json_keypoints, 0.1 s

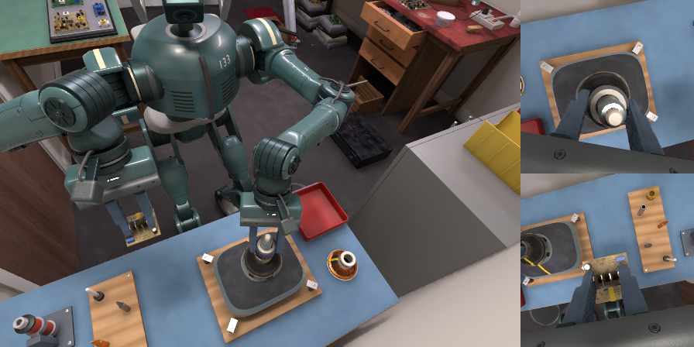R 462 -254 332, 34 -2 -94, -7 -100 0, 27. L 559 -55 215, 31 -18 -93, -49 -87 0, 42. Base. Camera 719 -207 763, -48 34 -81, 49 87 8
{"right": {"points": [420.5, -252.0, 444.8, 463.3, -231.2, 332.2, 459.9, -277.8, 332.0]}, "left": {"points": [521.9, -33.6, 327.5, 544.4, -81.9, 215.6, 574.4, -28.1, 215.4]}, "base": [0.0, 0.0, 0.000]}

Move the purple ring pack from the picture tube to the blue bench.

{"right": {"points": [420.2, -252.2, 445.1, 462.1, -244.4, 332.4, 460.6, -264.8, 332.3]}, "left": {"points": [521.6, -34.6, 362.5, 546.5, -78.7, 250.6, 571.8, -33.3, 250.4]}}
